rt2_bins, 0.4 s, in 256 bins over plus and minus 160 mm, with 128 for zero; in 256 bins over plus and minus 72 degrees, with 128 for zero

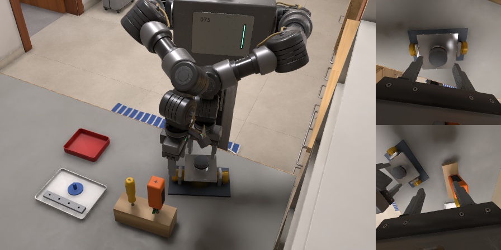R 644 -107 266, 0 0 -100, 97 -24 0, 64. L 496 -37 157, 0 0 -100, -21 -98 0, 68. Base. Camera 1359 -41 1094, -73 -4 -69, -9 100 3

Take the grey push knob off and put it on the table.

0 128 128 128 128 128 128 106 127 128 105 128 128 128 98 128 128 128
